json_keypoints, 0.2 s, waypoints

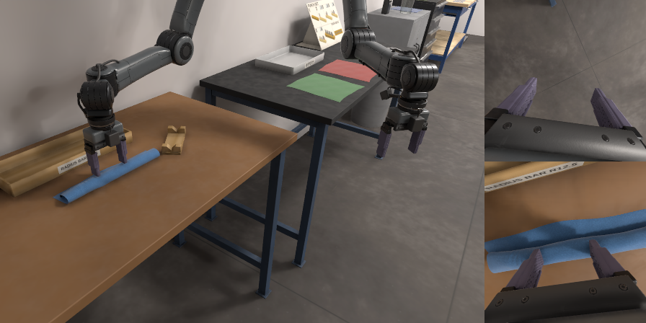R 376 -600 920, 0 0 -100, -61 79 0, 80. L 586 184 999, 0 0 -100, 0 100 0, 94. Camera 1323 -497 1489, -81 25 -52, 27 96 4
{"right": {"points": [375.6, -600.6, 1040.3, 406.1, -640.0, 920.3, 345.6, -561.0, 920.3]}, "left": {"points": [585.6, 183.9, 1118.9, 585.7, 240.8, 998.8, 585.7, 126.8, 998.9]}}

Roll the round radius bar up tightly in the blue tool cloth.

{"right": {"points": [377.2, -597.9, 1051.2, 407.8, -637.4, 931.3, 347.2, -558.5, 931.1]}, "left": {"points": [585.5, 184.3, 1119.0, 585.4, 241.3, 999.0, 585.5, 127.3, 999.1]}}
